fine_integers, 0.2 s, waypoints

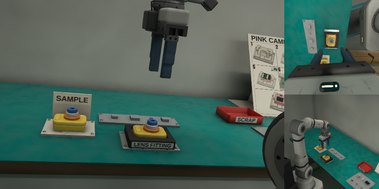R 401 28 170, -1 0 -100, -98 18 1, 60. Camera -88 339 262, 84 -48 -25, -46 -88 12
40085,2789,16968,20068,-24097,-34,5993

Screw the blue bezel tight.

done
